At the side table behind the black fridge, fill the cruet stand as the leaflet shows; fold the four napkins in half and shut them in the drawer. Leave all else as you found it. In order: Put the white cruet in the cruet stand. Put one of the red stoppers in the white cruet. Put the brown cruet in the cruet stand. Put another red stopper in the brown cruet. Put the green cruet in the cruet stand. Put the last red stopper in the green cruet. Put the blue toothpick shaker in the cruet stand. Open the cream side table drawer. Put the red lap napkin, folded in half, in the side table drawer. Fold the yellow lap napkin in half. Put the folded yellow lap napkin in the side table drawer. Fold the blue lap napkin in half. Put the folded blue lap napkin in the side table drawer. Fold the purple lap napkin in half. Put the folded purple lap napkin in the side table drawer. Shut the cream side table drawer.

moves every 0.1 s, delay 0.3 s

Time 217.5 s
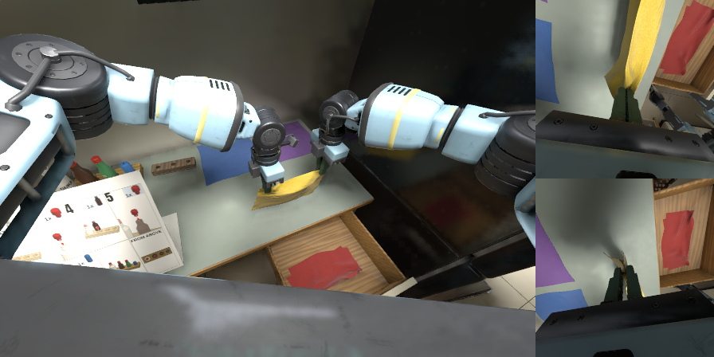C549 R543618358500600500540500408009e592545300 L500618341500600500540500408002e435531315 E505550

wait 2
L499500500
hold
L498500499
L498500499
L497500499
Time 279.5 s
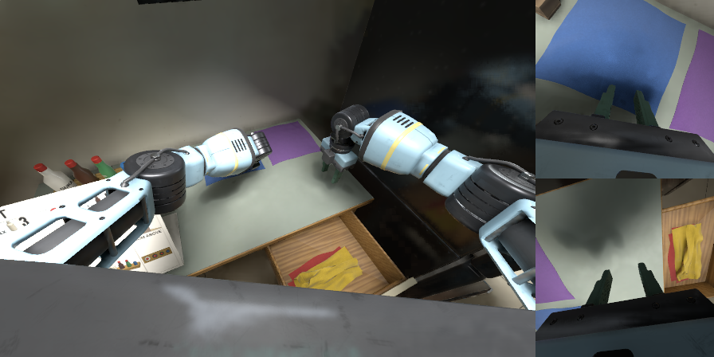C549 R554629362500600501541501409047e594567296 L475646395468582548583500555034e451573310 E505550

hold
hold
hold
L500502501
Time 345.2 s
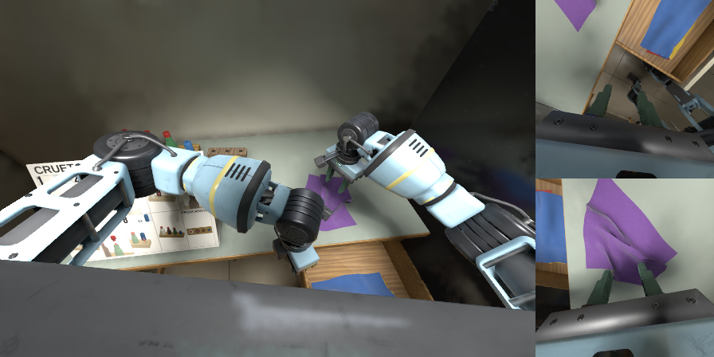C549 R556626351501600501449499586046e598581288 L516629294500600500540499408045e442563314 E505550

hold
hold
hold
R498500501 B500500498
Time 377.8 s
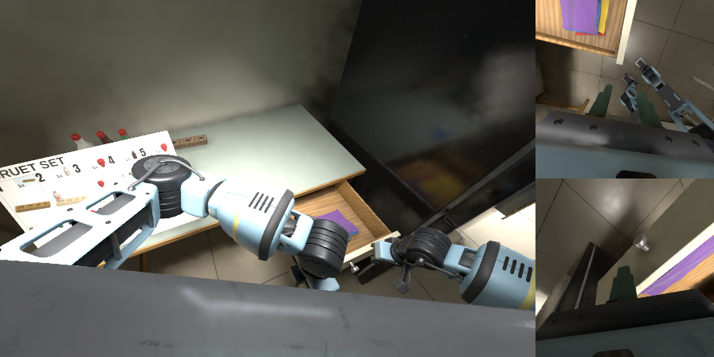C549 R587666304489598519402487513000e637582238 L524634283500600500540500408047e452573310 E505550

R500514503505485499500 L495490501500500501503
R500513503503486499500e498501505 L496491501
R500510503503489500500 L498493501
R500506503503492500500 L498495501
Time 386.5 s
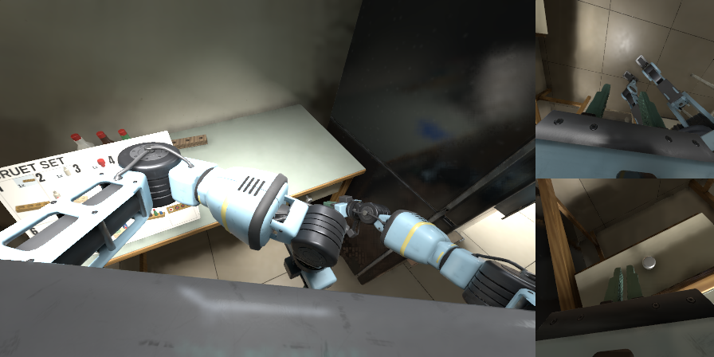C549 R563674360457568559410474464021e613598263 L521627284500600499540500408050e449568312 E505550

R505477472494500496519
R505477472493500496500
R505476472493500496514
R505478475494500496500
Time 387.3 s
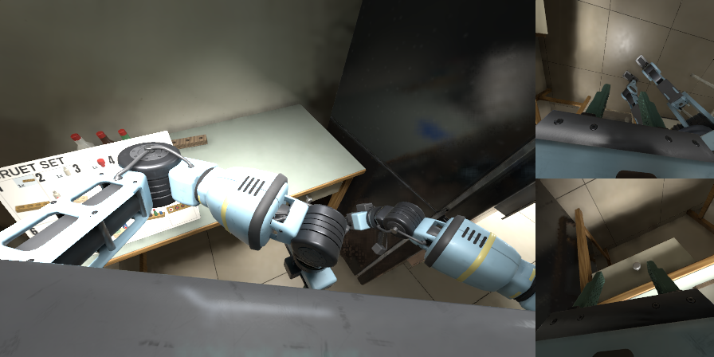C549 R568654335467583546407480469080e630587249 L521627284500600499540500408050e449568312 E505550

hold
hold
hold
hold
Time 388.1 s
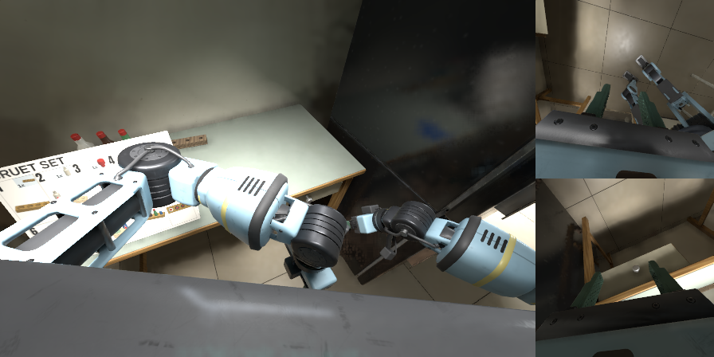C549 R569651331469585543407481470080e632585248 L521627284500600499540500408050e449568312 E505550

hold
hold
hold
hold
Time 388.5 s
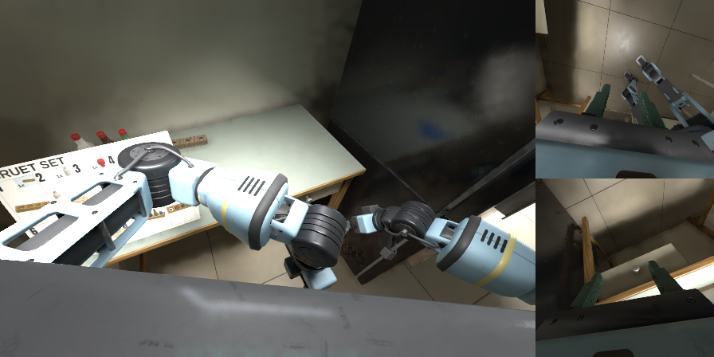C549 R569651331469585543407481470080e632585248 L521627284500600499540500408050e449568312 E505550

done
